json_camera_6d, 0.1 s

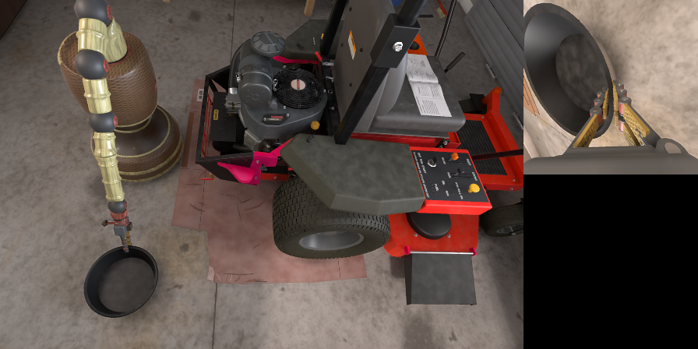R -715 390 1601, -6 87 49, -11 -49 87, 7. Camera 1727, 11 -50 -86
{"arm": {"position": [-0.715, 0.390, 1.601], "rotation": [-0.993, 0.004, -0.122, -0.108, -0.490, 0.865], "gripper": 0.007}}

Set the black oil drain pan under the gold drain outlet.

{"arm": {"position": [-0.712, 0.366, 1.617], "rotation": [-0.992, 0.012, -0.127, -0.113, -0.541, 0.833], "gripper": 0.000}}
